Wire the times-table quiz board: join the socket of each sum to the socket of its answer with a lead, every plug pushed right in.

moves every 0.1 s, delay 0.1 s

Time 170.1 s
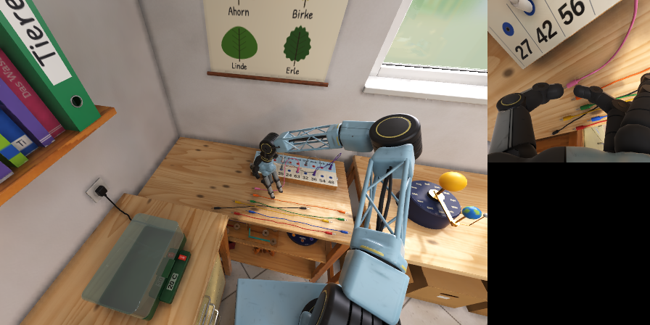C547 R523720426485599505561513422016t500479658i530625657m500518660r470622660e612596359

R503485500496532520500e538508477
R501486498494531521500
R501487496492530522500
R498491492489528523500
R497495489488526523500
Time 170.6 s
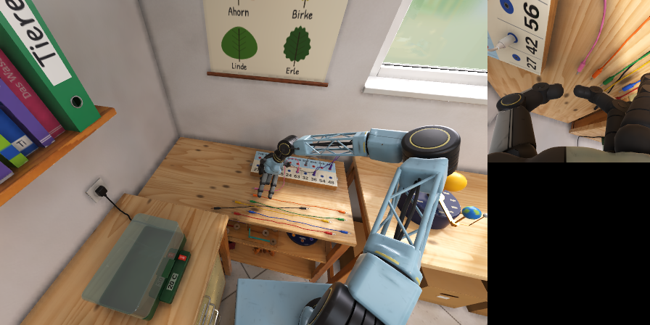C547 R523713426457589513502516401016t500479658i530625657m500519660r470622660e630598347

R496500487487522523500
R496503488488519521500
R496509490491513516500
R497510494494508510500
R498507497497503506500
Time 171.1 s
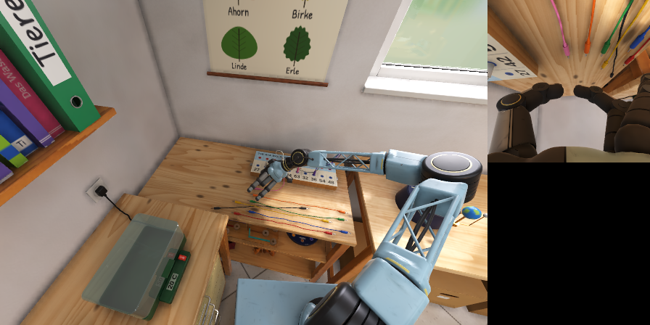C547 R521712420433573518463489408016t500479658i530625657m500519660r470622660e644614337

hold
hold
R500500500
hold
hold
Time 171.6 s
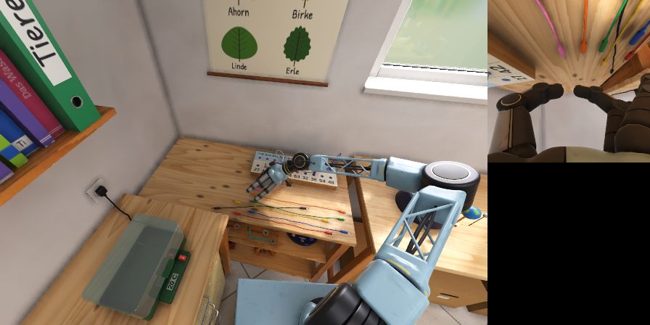C547 R521714420430569518461485409016t500479658i530625657m500519660r470622660e647619335

hold
R500506500500498500500
R501512501500496500500
R502517502499492500500
R502518502499488499500
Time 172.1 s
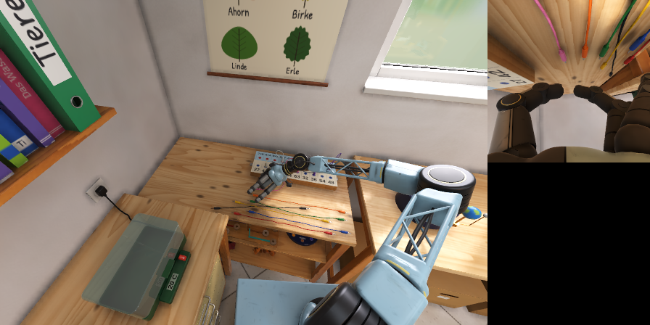C547 R521717420430569515465485408016t500479658i530625657m500519660r470622660e647623336

R502521502500487499500
R501523502500488500500
R499526501500493500500
R498527501500497499500
R497522501
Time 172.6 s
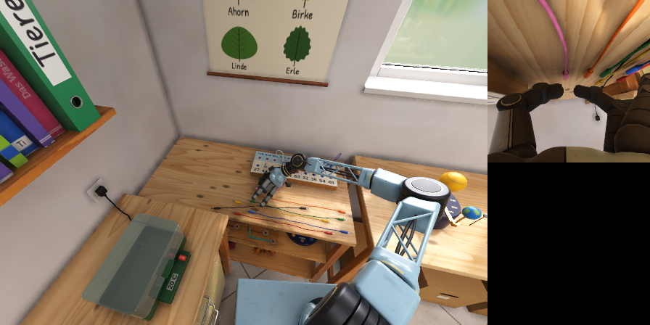C547 R521729420428570501483484403016t500479658i530625657m500519660r470622660e645641338

R496515500
hold
R499501500
R500501500
hold
Rt500499501
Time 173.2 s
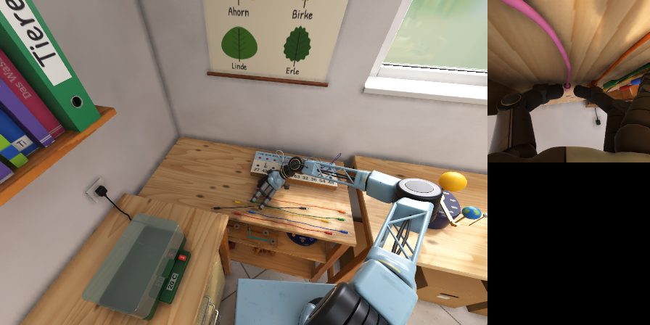C547 R520735421429570501483485403016t500479657i530625657m500519660r470622660e643644340

hold
Rt500501501m500498500r500503497
R500500500t500505501m500495500
R500499500m500495500
Rt500504500m500495499
Rt500504500m500495500
R500500500t500504500m500495500
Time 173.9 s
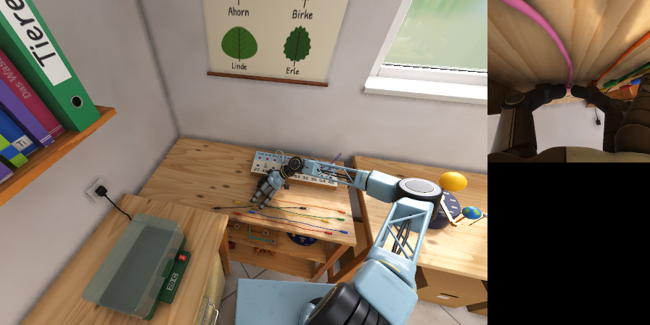C547 R520734421429570501483485403006t500484658i530625657m500513660r470621661e643644340

Rt500501499i500499501m500496498
Rt500506495i500494505m500488492r500501499
Rt500511492i500493506m500480486r500497502
Rt500513491i500492506m500478484r500494505
Rt500515491i500492506m500476484r500494505
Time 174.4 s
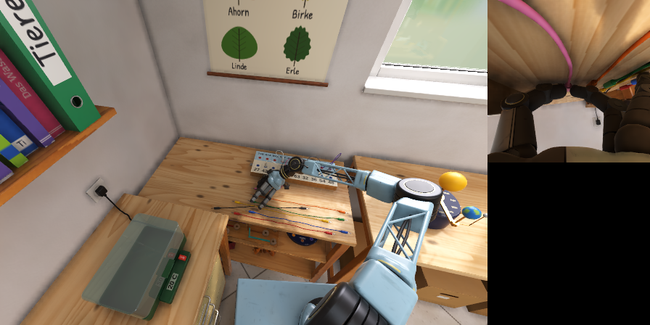C547 R520734421429570501483485403005t500484658i530620661m500512661r470616664e643644340

Ri500492506r500495503
Ri500492506r500496503
Ri500492505r500496503
Rt500516490i500492505m500476484r500495503
Ri500492505r500498501
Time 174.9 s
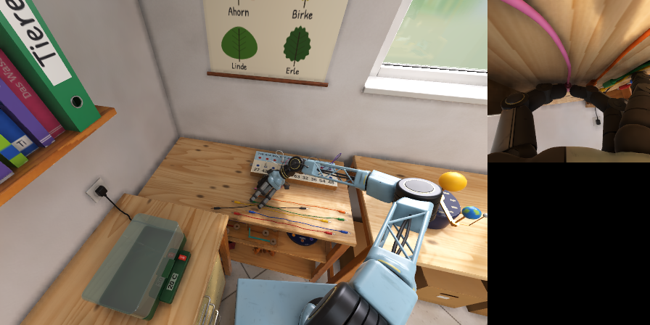C547 R520734421429570501483484403005t500484659i530614665m500512661r470609670e643644340

hold
Ri500492505r500497501
R500495500
R500485500i500492505r500495503
R500474501504498497500i500492505r500494503
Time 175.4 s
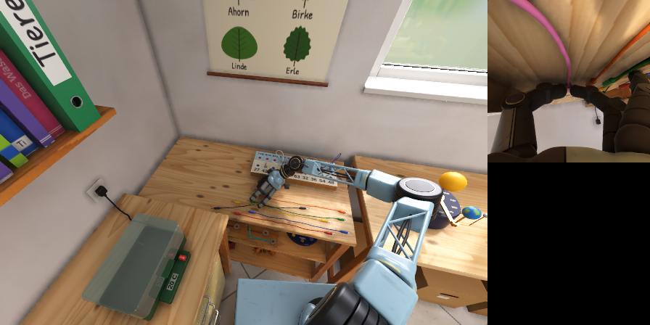C547 R520734420429570500483483403004t500485659i530611667m500512661r470604672e643643340

R500465501507494493500i500492505
R502460500511491487500i500492504e494447506
R506459501514489483500i500492504r500497501e493447504
R511461502515489481500e493448501
R515464505514490481500r500497501
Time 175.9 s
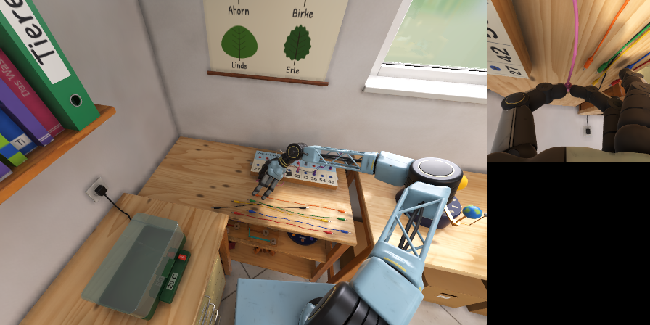C547 R523714421444583506495504400004t500485659i530597675m500512661r470596676e642622342

R520468505514491480500
R526470506515492479500
R532473508515493479500
R536478509514493479500
R539483510512494479500
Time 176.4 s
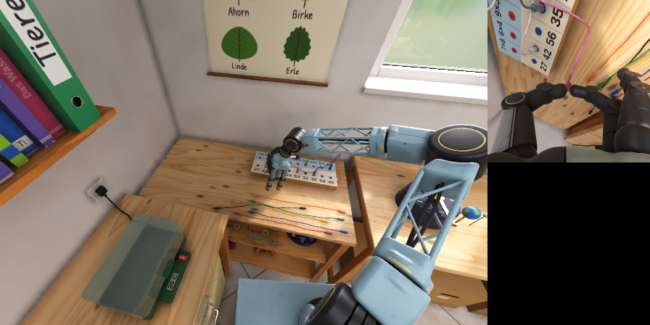C547 R537699425475594523516528405004t500485659i530595676m500512661r470594676e635591339

R542487510511495478500e482460491
R545490511510496478500
R547494512509497479500
R547496513508498479500
R548499513506499479500e484485503
